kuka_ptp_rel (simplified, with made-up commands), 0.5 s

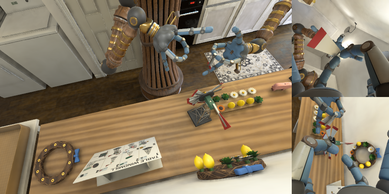R joints 41 54 -46 136 68 -87 97, 614 -40 1266, 50 71 -50, 84 -53 11, 17, tips 0 -19 163, 146 0 158, 0 18 163, -146 0 157. L joints 63 104 -119 115 49 53 -55, 624 106 1229, 15 -97 18, 99 15 -1, 7, tips 0 13 164, 138 0 163, 0 -14 164, -139 0 162. Torso joints 333. Base. Camera 1043 -287 1754, -47 2 -88, 20 97 -9

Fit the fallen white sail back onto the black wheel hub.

R: PTP_REL {A1 0.00, A2 -0.05, A3 -0.05, A4 0.00, A5 -0.05, A6 0.02, A7 -0.03}
R: GRIP(18.1)
L: PTP_REL {A1 -0.03, A2 -0.79, A3 -0.54, A4 0.48, A5 1.35, A6 -1.71, A7 1.03}
L: GRIP(0.0)
